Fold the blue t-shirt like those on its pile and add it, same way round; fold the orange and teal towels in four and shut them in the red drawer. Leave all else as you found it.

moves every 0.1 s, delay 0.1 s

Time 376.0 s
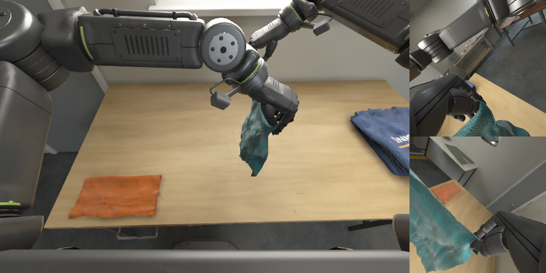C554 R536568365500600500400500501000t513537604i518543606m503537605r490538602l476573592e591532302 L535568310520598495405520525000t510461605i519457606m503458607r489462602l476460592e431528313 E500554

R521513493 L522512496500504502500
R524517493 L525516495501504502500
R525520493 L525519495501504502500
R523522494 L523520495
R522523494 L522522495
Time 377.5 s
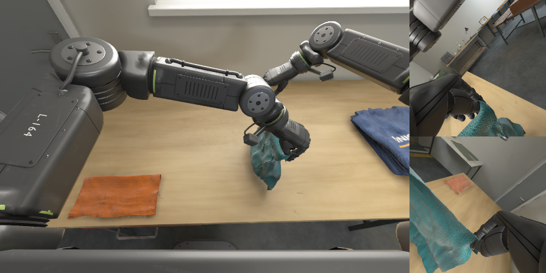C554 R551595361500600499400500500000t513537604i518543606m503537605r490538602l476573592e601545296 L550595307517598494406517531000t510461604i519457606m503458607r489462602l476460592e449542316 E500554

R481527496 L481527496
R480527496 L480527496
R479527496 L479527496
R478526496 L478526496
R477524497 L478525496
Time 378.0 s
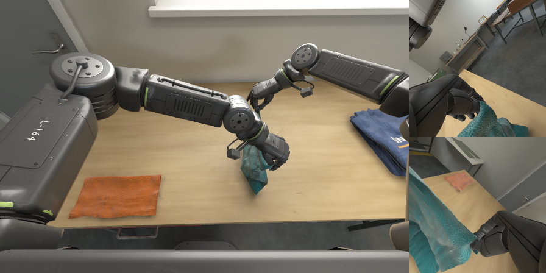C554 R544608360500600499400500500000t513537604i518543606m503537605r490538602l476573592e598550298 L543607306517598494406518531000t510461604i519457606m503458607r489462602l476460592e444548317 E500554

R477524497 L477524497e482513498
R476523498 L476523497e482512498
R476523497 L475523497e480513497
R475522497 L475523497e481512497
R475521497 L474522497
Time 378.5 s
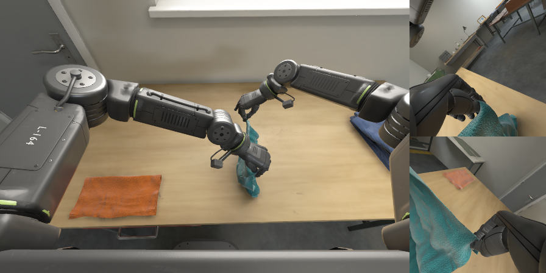C554 R535618360500600499400500500000t513537604i518543606m503537605r490538602l476573592e594555301 L535617305517598494407518531000t510461604i519457606m503458607r489462602l476460592e437553316 E500554

R474521497 L474522497
R474521498e481510510 L474521497
R473521498 L474521497
R473520498 L473521497
R473520497 L473520496
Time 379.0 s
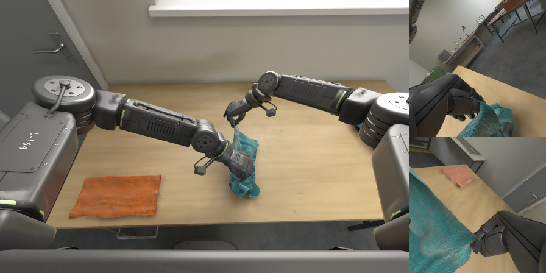C554 R525626359500600499400500500000t513537604i518543606m503537605r490538602l476573592e588559304 L525626305517598494407518531000t510461604i519457606m503458607r489462602l476460592e428557314 E500554

R473520497 L473520496
R473520497 L473520497
R473519497 L473520497
R473518497 L473519497e478512489
R472517497 L472518496e479510489
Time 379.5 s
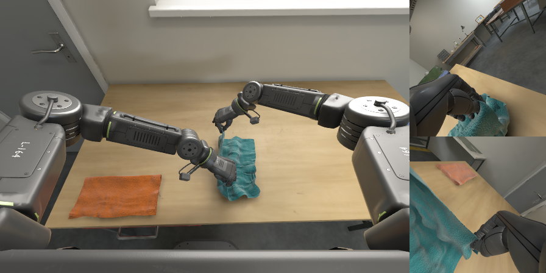C554 R514635359500600499400500500000t513537604i518543606m503537605r490538602l476573592e580564307 L514634304517598494407518531000t510461604i519457606m503458607r489462602l476460592e419563311 E500554

R472517497 L472517496
R471517497e473510506 L471517496
R470515497 L471516497
R469513498501501499500 L470515497500501500500
R469512498500501498500 L469513497500502500500
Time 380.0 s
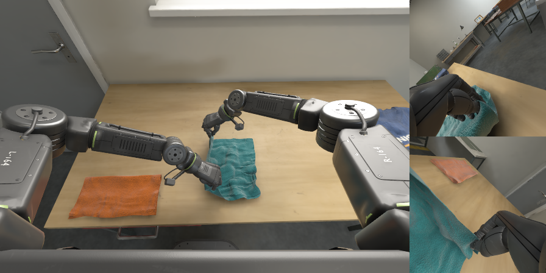C554 R503642358500600499400500500000t513537604i518543606m503537605r490538602l476573592e571568309 L503641303517598494407518531000t510461604i519457606m503458607r489462602l476460592e410567306 E500554

R469512498500501497500 L469512497
R468511498500502497500 L469511498500503500500
R468510498501502496500 L469511499500503500500
R468509498501502496500 L468510499500503500500e481503484
R469508499501501496500 L469509499500503501500e483502485
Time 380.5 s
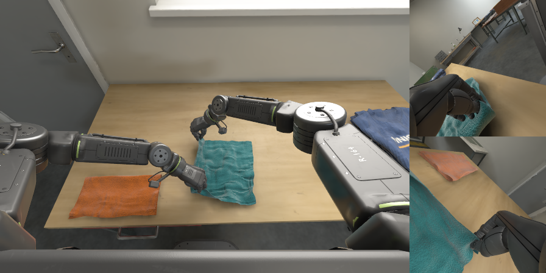C554 R491647358504600499400504502000t513537604i518543606m503537605r490538602l476573592e559571311 L491646303517598494408518534000t510461604i519457606m503458607r489462602l476460592e401572298 E500554

R472506499500501497500 L473506499500503501500e486500488
R478503499500501497500 L479504499
R486501499 L487502499500502500500
hold
hold
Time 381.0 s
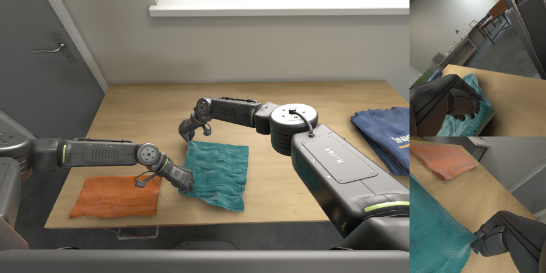C554 R481649358509600499400509504000t513537604i518543606m503537605r490538602l476573592e547572311 L481649303516598493409518537000t510461604i519457606m503458607r489462602l476460592e395572293 E500554

hold
hold
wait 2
R502499499
R503499499 L502499499
hold
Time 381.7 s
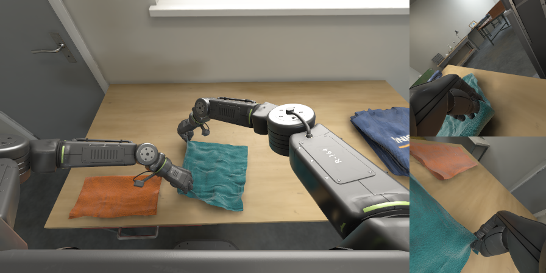C554 R480649358509600499400509504000t513537604i518543606m503537605r490538602l476573592e546573311 L480649303517598493409518537000t510461604i519457606m503458607r489462602l476460592e395572293 E500554

hold
hold
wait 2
R501502498 L501503499501503501500t508465479i497521489m501513493r500499500l500499500
R500505498 L500505499501506502500t505479490i498511495m500504497r499493501l499495501
R500507498 L500507499502508503500t503504499i499495499m500492499r498482502l499485501
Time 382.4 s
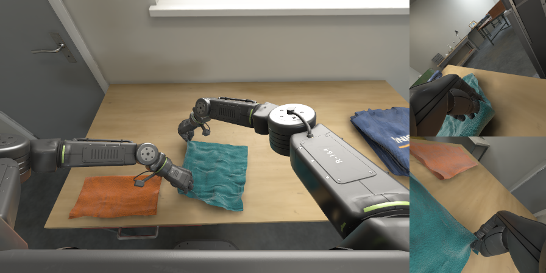C554 R480650358509600499400509504000t513537604i518543606m503537605r490538602l476573592e546573311 L480649303516598493409518538000t510461604i518457606m503458607r489462602l476460592e395572293 E500554

R500508498 L500507499502508504500t503518500i499487500m500484498r500484500l500483500
L500506499502506503500t503519500i500484500m500485499r501490499l501486500
R500503498500501500500 L500503499t502519499i500486499m500490499r501494499l501494499
Lt500508500i500495500m500497500l501496499
Lt500502500
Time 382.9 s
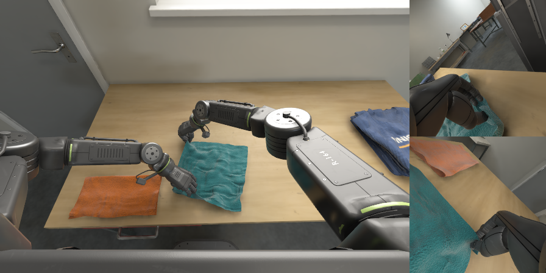C554 R480652358509600499400509504000t513537604i518543606m503537605r490538602l476573592e544575310 L480652303512599494412514546023t513478604i518442605m503442605r489444602l476442592e398573295 E500554

Lt500497500i500499500m500499500r501500500l500499500
Lt500491499i500502499m500501500r500503500l500503500
Lt501486497i500505498m500503499
Lt501484496i500508499m500504499
Lt501490497i500505499r500502500
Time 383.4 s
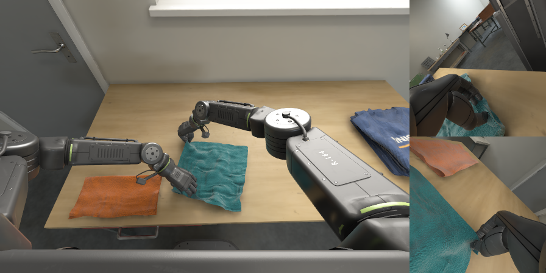C554 R480652358509600499400509505000t513537604i518543606m503537605r490538602l476573592e544575310 L480652303512599494413513547018t513473603i518442604m503442605r489444603l477443592e398573295 E500554

Lt500498500i500502500r500502500l500502500
Lt499504502i500499501r500503500l500503500
Lt499506503i500498501m500501501
Lt499512503i500497501m500499501r501500500l500500501
Lt499512502i500496501m500497501r500494500l500494500
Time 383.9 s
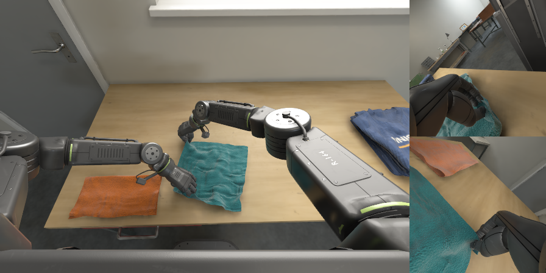C554 R480652358509600499400509505000t513537604i518543606m503537605r490538602l476573592e544575310 L480652303512599494413513547009t513468602i518446605m503445604r489448603l477446592e398573295 E500554

Lt500509501
hold
hold
hold
L499500495
L497501491
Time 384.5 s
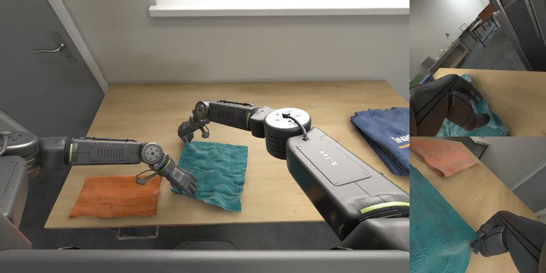C554 R480652358509600499400509505000t513537604i518543606m503537605r490538602l476573592e544575310 L480652303512599494413513547024t513479604i518442606m503442605r489442603l477440592e398573295 E500554

L494501486500501500500
L491501482
L489501480500500500500
L488500478499499500500
L487500478499498500500e486495488
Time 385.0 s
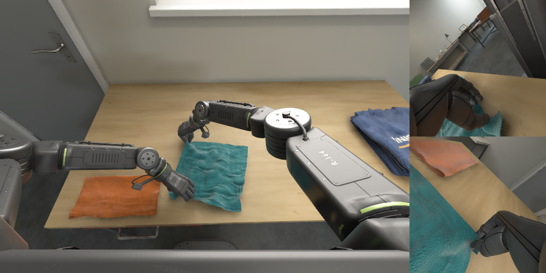C554 R480652358509600499400509505000t513537604i518543606m503537605r490538602l476573592e544575310 L477653299512599494413514547024t513479604i518442606m503442605r489442603l477440592e395573292 E500554

L487498478500498500500e486494488
L488495481500495500500e485491488
L490490484501493501500
L493485488500492502500
L496480492501492502500
